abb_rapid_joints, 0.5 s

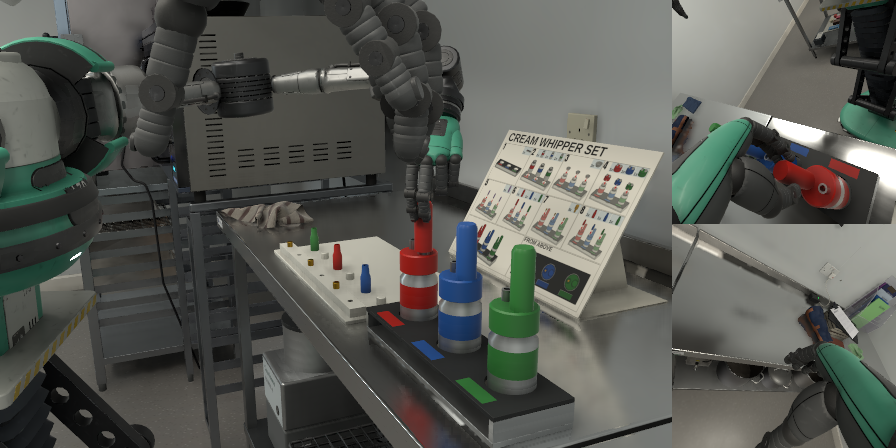R joints 121 96 -74 121 -91 100 -146, 340 -404 397, -1 0 -100, 98 -19 -1, 96, tips 15 -12 123, 21 106 124, 4 106 125, -13 107 122, -28 104 102. L joints 96 42 -92 61 129 -93 -89, 524 223 209, -1 1 -100, 35 94 0, 26, tips 15 -25 124, 24 -65 126, 7 -66 126, -10 -43 56, -22 -42 51. Torso joints 348. Base. Camera 351 -692 426, 5 97 -25, 100 -6 -3
T_ROB_R: MoveAbsJ [121.3,95.8,-74.2,121.5,-90.7,100.3,-146.1], vmax, fine, tool0;
T_ROB_R: g_MoveTo 96.0;
T_ROB_R: Set_thumb [15.0,-12.0,123.1];
T_ROB_R: Set_index [21.1,105.6,124.2];
T_ROB_R: Set_middle [4.0,106.3,125.3];
T_ROB_R: Set_ring [-12.5,106.7,121.6];
T_ROB_R: Set_little [-28.1,104.4,102.2];
T_ROB_L: MoveAbsJ [96.3,41.9,-91.6,61.1,128.9,-93.5,-89.2], vmax, fine, tool0;
T_ROB_L: g_MoveTo 25.6;
T_ROB_L: Set_thumb [14.8,-24.7,124.2];
T_ROB_L: Set_index [24.2,-64.7,125.5];
T_ROB_L: Set_middle [6.5,-65.9,125.6];
T_ROB_L: Set_ring [-9.9,-42.9,55.8];
T_ROB_L: Set_little [-21.9,-41.6,50.5];
Set_torso [348.0];
Set_base [0.0,0.0,0.0];

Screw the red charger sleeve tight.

T_ROB_R: MoveAbsJ [121.2,95.9,-74.3,121.5,-90.8,100.0,-146.2], vmax, fine, tool0;
T_ROB_L: MoveAbsJ [104.4,62.2,-100.5,95.3,109.2,-55.4,-21.9], vmax, fine, tool0;
T_ROB_L: g_MoveTo 33.3;
T_ROB_L: Set_thumb [14.8,-22.0,124.2];
T_ROB_L: Set_index [23.5,-70.6,125.5];
T_ROB_L: Set_middle [6.5,-71.4,125.5];
T_ROB_L: Set_ring [-9.9,-41.2,62.6];
T_ROB_L: Set_little [-21.3,-39.0,58.7];
Set_torso [348.9];
